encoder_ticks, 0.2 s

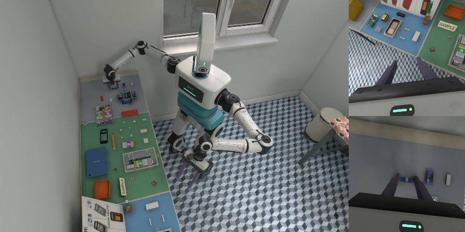R joints 92 90 -109 87 -107 83 121, 311 -663 838, -18 -30 -94, -86 51 0, 52. L joints 95 70 -90 115 -109 75 51, 527 336 982, 50 3 -87, 7 -100 0, 70. Torso joints 348. Base. Camera 950 604 2122, -47 -42 -77, -71 71 5
3094,3067,811,3035,831,2997,3426,52,3133,2845,1027,3358,806,2898,2634,70,348,0,0,2048

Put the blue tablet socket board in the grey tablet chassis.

3094,3067,811,3035,830,2997,3426,40,3134,2845,1027,3358,806,2898,2634,70,348,0,0,2048
